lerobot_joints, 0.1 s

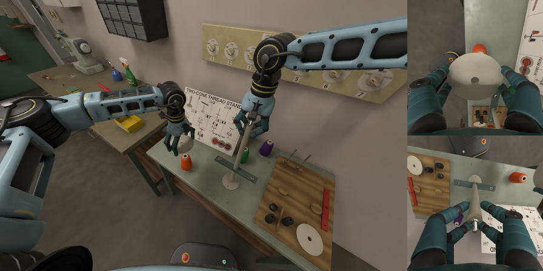R joints 140 24 -132 98 -46 73 161, 462 -116 361, 0 1 -100, 36 93 1, 18, tips 18 -17 131, 19 17 132, -19 7 129, -19 -9 129. L joints 96 36 -98 97 -86 85 30, 487 128 237, 0 0 -100, 86 -50 0, 86, tips 19 51 132, 19 -51 132, -19 -52 132, -19 51 132. Torso joints 703. Base. Camera 134 6 675, 68 5 -74, 8 -100 0
{"right_j1.pos": 140.5, "right_j2.pos": 24.2, "right_j3.pos": -132.0, "right_j4.pos": 97.8, "right_j5.pos": -45.5, "right_j6.pos": 73.1, "right_j7.pos": 160.6, "right_grip.pos": 16, "right_thumb_x.pos": 17.9, "right_thumb_y.pos": -17.1, "right_thumb_z.pos": 131.2, "right_index_x.pos": 18.6, "right_index_y.pos": 17.0, "right_index_z.pos": 131.7, "right_middle_x.pos": -18.6, "right_middle_y.pos": 6.7, "right_middle_z.pos": 128.6, "right_ring_x.pos": -18.6, "right_ring_y.pos": -8.6, "right_ring_z.pos": 128.5, "left_j1.pos": 95.9, "left_j2.pos": 36.3, "left_j3.pos": -98.2, "left_j4.pos": 96.6, "left_j5.pos": -85.9, "left_j6.pos": 84.7, "left_j7.pos": 29.5, "left_grip.pos": 77, "left_thumb_x.pos": 18.6, "left_thumb_y.pos": 50.8, "left_thumb_z.pos": 131.5, "left_index_x.pos": 18.6, "left_index_y.pos": -50.9, "left_index_z.pos": 131.6, "left_middle_x.pos": -18.6, "left_middle_y.pos": -52.3, "left_middle_z.pos": 131.8, "left_ring_x.pos": -18.6, "left_ring_y.pos": 51.4, "left_ring_z.pos": 131.7, "t1.pos": 703.1, "forward.pos": 0.0, "left.pos": 0.0, "turn_left.pos": 0.0}

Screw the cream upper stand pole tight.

{"right_j1.pos": 136.7, "right_j2.pos": 25.3, "right_j3.pos": -127.2, "right_j4.pos": 96.7, "right_j5.pos": -49.0, "right_j6.pos": 75.7, "right_j7.pos": 139.3, "right_grip.pos": 26, "right_thumb_x.pos": 17.9, "right_thumb_y.pos": -24.1, "right_thumb_z.pos": 130.6, "right_index_x.pos": 18.6, "right_index_y.pos": 22.8, "right_index_z.pos": 130.8, "right_middle_x.pos": -18.6, "right_middle_y.pos": 18.2, "right_middle_z.pos": 130.1, "right_ring_x.pos": -18.6, "right_ring_y.pos": -18.1, "right_ring_z.pos": 130.0, "left_j1.pos": 95.9, "left_j2.pos": 36.2, "left_j3.pos": -98.2, "left_j4.pos": 96.4, "left_j5.pos": -85.8, "left_j6.pos": 84.7, "left_j7.pos": 29.4, "left_grip.pos": 63, "left_thumb_x.pos": 18.0, "left_thumb_y.pos": 35.9, "left_thumb_z.pos": 132.5, "left_index_x.pos": 20.6, "left_index_y.pos": -30.0, "left_index_z.pos": 131.6, "left_middle_x.pos": -16.6, "left_middle_y.pos": -26.5, "left_middle_z.pos": 131.8, "left_ring_x.pos": -16.6, "left_ring_y.pos": 29.3, "left_ring_z.pos": 131.7, "t1.pos": 703.0, "forward.pos": 0.0, "left.pos": 0.0, "turn_left.pos": 0.0}
